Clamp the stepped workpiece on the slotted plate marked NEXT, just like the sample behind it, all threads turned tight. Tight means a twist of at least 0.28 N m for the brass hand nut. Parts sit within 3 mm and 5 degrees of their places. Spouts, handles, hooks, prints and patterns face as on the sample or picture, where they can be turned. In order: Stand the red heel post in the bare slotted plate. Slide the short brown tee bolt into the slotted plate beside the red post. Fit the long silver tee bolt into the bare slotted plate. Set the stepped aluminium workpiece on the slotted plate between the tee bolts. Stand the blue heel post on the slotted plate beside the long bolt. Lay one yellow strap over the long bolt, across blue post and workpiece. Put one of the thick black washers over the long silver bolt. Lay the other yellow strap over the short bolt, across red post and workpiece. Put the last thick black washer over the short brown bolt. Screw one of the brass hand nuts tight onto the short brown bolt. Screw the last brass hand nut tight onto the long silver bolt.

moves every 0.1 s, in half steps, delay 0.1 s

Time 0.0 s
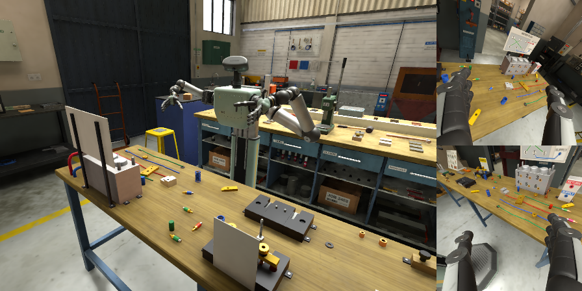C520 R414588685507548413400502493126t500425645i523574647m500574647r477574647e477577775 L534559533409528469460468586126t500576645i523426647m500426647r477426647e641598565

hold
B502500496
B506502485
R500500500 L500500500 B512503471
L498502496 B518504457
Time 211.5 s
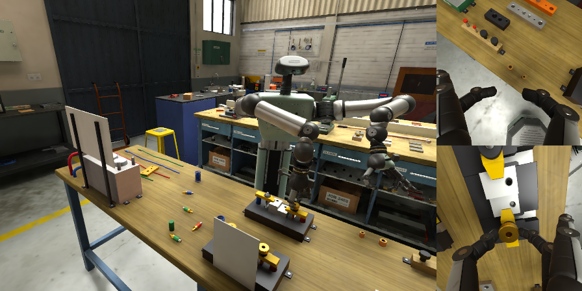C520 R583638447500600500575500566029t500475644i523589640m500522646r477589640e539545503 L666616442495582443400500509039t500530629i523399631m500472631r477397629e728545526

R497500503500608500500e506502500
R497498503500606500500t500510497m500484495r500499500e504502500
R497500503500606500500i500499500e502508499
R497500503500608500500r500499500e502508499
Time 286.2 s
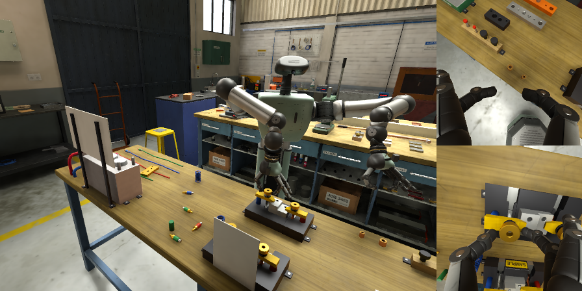C520 R559633466500600500595500469042t500469645i523593636m500529647r477597634e511529515 L666616442495582443400500509039t500530629i523399631m500472631r477397629e728545526

R497498503501394502500r500504496e511492500
R496498502501394502500i500503497e504502498
R499498503500394500500r500504496
R499500503500394500500e501502497
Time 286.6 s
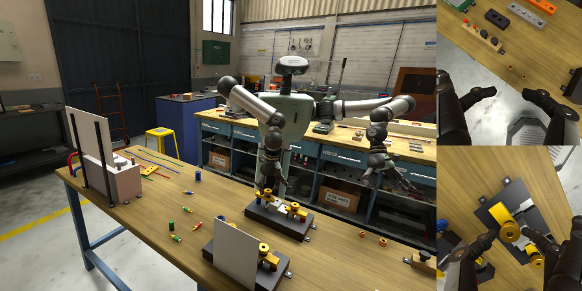C520 R558633466500600500588500547043t500469645i523602630m500529647r477598633e512527515 L666616442495582443400500509039t500530629i523399631m500472631r477397629e728545526

R499498503499392503500r500506494e503504497
R497500503501392502500e503506497
R499498503501394502500r500504496
R499498503500394500500r500504496e501502497
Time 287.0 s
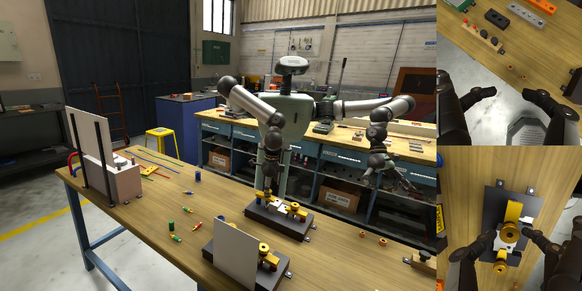C520 R558633466500600500525500597043t500469645i523602629m500529647r477599632e512527515 L666616442495582443400500509039t500530629i523399631m500472631r477397629e728545526

R499500503500392500500
R497500503501392502500r500504496e498508496
R497498503499392503500
R497500503500392500500e499506498
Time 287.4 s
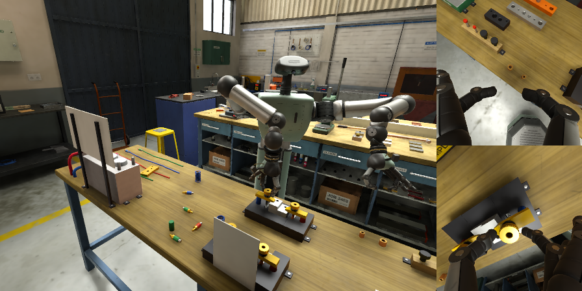C520 R558633466500600500447500585043t500469645i523602629m500529647r477598633e512527515 L666616442495582443400500509039t500530629i523399631m500472631r477397629e728545526

R499498503500400500500t500501500m500498500
R497500503500436500500t500504500m500495500
R499498503500474500500m500495500
R499498503500492500500t500504500m500495500
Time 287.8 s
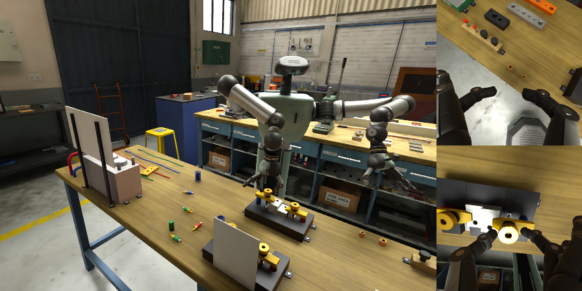C520 R558633466500600500408500540038t500471645i523602629m500527647r477598633e512526516 L666616442495582443400500509039t500530629i523399631m500472631r477397629e728545526

R498498501498504501500t500504500
R498498501500544500500m500495499r500504496
R497498503499588498500t500510497i500498502m500483494r500502498
R497500503499608498500t500518494i500495504m500472488r500499501
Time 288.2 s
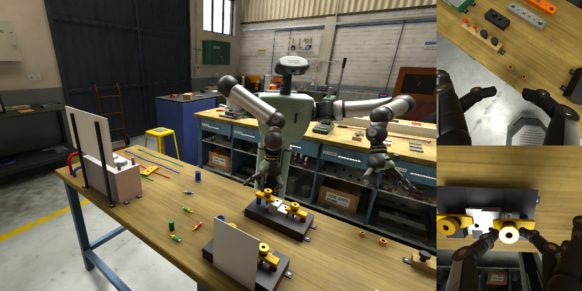C520 R558633466500600500419500559032t500474645i523602629m500523647r477598633e512526516 L666616442495582443400500509039t500530629i523399631m500472631r477397629e728545526

R497500503499608498500i500494505r500496503
R499500503499608498500i500494505m500476491r500495504
R499500503500610500500t500515495i500494505m500478492r500495504
R499498503500610500500t500514496i500493505m500479493r500495504e497520493
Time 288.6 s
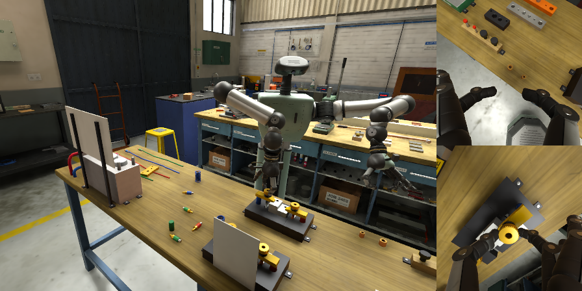C520 R558633466500600499479501598029t500475644i523597634m500521646r477594636e508533514 L666616442495582443400500509039t500530629i523399631m500472631r477397629e728545526

R498498501499610498500t500513496i500493504m500481493
R496500502499608498500i500493504m500481494e497512497
R497500503499608498500t500511497i500493504m500482494e501504497
R499500503499610498500i500493504e506498498
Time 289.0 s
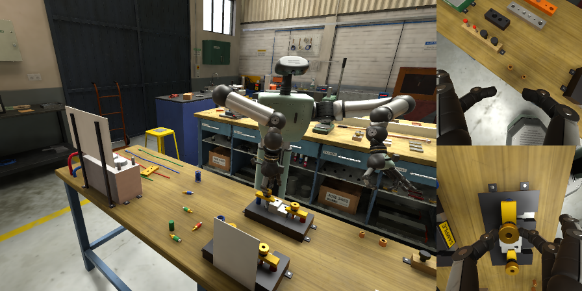C520 R558633466500600500566500575029t500475644i523587640m500522646r477588641e507537513 L666616442495582443400500509039t500530629i523399631m500472631r477397629e728545526

R498500501499608498500i500493503m500483495e504500498
R496500502500608500500i500494503m500484495e503506497
R497500503500610500500t500510497i500496502e504500498
R497500503499610498500m500484495
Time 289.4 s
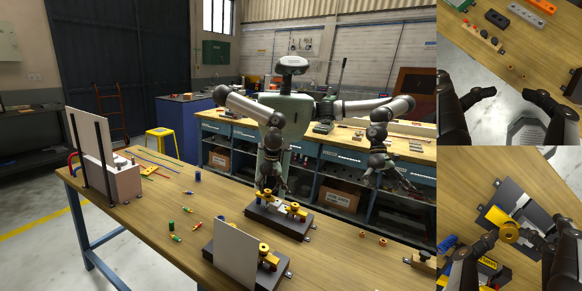C520 R559633466500600500600500502029t500475644i523580644m500522646r477587641e507537513 L666616442495582443400500509039t500530629i523399631m500472631r477397629e728545526

R497500503499608498500m500485495e502500499
R496500502500608500500t500509497
R497500503500610500500e506500498
R497500503499610498500e502498499
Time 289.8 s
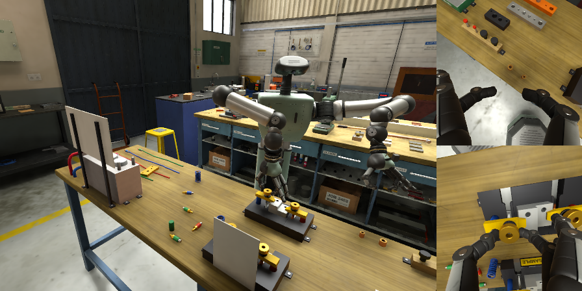C520 R559633466500600500568500427030t500475644i523578645m500523646r477587641e507537513 L666616442495582443400500509039t500530629i523399631m500472631r477397629e728545526

R497500503499608498500t500510497m500483494
R495500504500608500500
R497500503500602500500e500512496
R497500503499562498500
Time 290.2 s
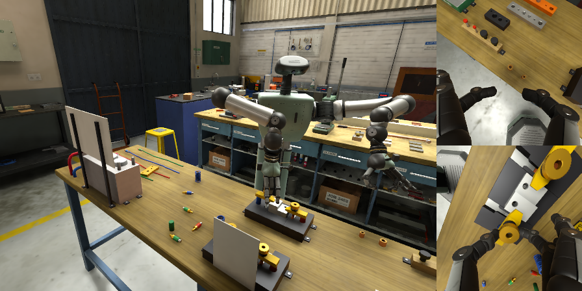C520 R559633466500600500493500400029t500475644i523578645m500522646r477587641e506539513 L666616442495582443400500509039t500530629i523399631m500472631r477397629e728545526

R497500503500522500500
R497500503500504500500m500482494
hold
hold
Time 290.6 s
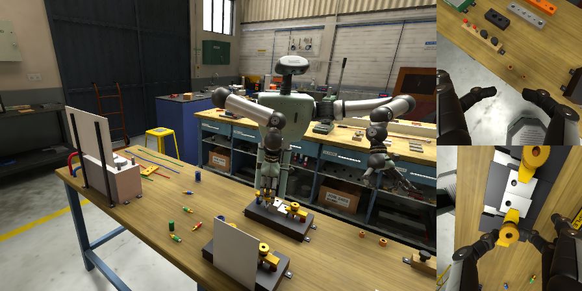C520 R559633466500600500474500404029t500475644i523578645m500522646r477587641e506539513 L666616442495582443400500509039t500530629i523399631m500472631r477397629e728545526

R497500503500496500500t500508498m500486496r500501499
R497500503500494500500t500503499m500495499r500501500
R497500503500494500500t500499500m500501500
R497500503500488500500r500501499
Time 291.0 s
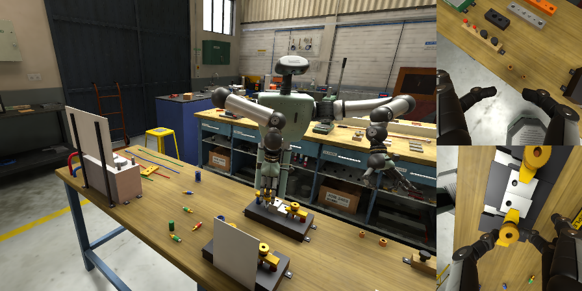C520 R559633466500600500476500403031t500475644i523578645m500523646r477587642e506539513 L666616442495582443400500509039t500530629i523399631m500472631r477397629e728545526

R496498502500452500500t500499500e509488501
R498498501500412500500t500499500m500500499
R501498502498394501500t500497500m500502500e514476503
R502498504498392501500t500496500m500504500
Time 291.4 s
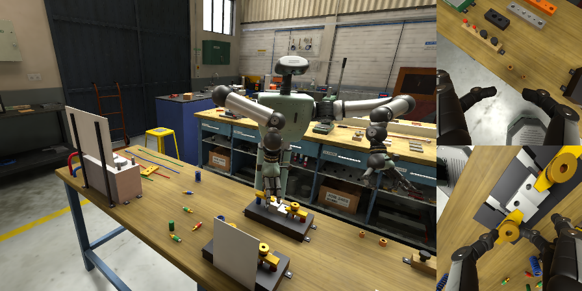C520 R558634466500600500522500402034t500473644i523578645m500525646r477587641e506537513 L666616442495582443400500509039t500530629i523399631m500472631r477397629e728545526

R499496503501392502500t500497500
R498498501501394502500i500509495m500503500r500505497e519476503
R498498501500392500500i500512494r500508495
R499498503500392500500t500499500i500516490r500510493
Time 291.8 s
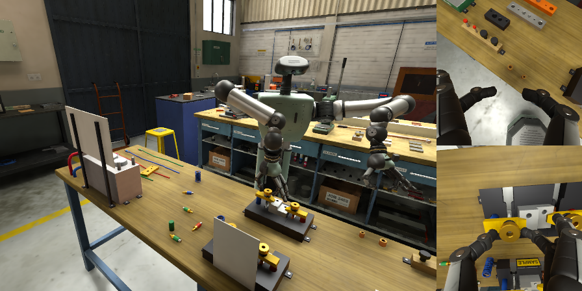C520 R558634466500600500586500450040t500470644i523582643m500528646r477590639e509531514 L666616442495582443400500509039t500530629i523399631m500472631r477397629e728545526

R499498503499394503500i500514491e519478503
R499498503499394503500i500510493r500505496e513490499
R499498503501394502500i500507495r500505495
R496500502501392502500i500505496e503504497
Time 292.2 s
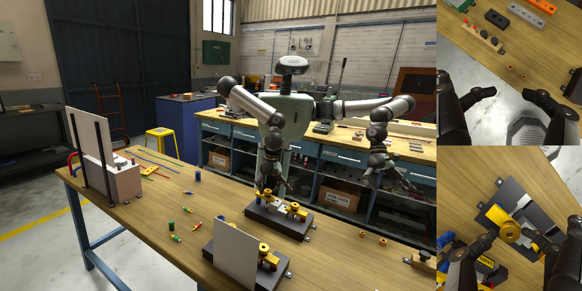C520 R559633466500600499596500528042t500470644i523598633m500529646r477599633e512527515 L666616442495582443400500509039t500530629i523399631m500472631r477397629e728545526

R498498501500392500500r500504497
R499500503500392500500e501504497
R499498503501392502500
R497498503501392502500e503504497
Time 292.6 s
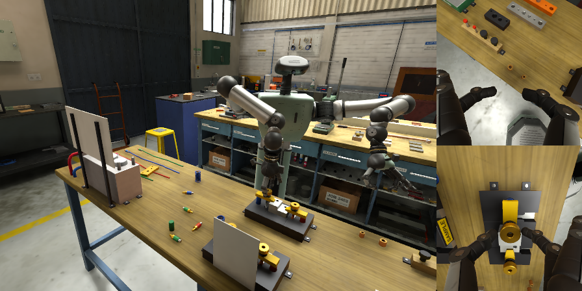C520 R558634466500600500544500590042t500470644i523602630m500529646r477602630e512527515 L666616442495582443400500509039t500530629i523399631m500472631r477397629e728545526

R499498503501392502500e499506498
R497500503501394502500e500508496
R498498501500392500500
R499498503500392500500e502502499
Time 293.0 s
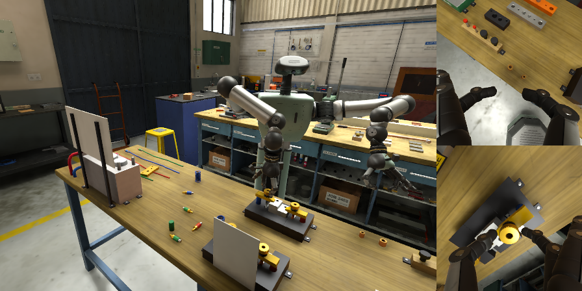C520 R558634466500600500465500594042t500470644i523602629m500529646r477603629e512527515 L666616442495582443400500509039t500530629i523399631m500472631r477397629e728545526

R499498503498392501500
R499500503501400502500t500501500m500499500e501506497
R499498503501438502500t500504500m500496500
R497500503500476500500
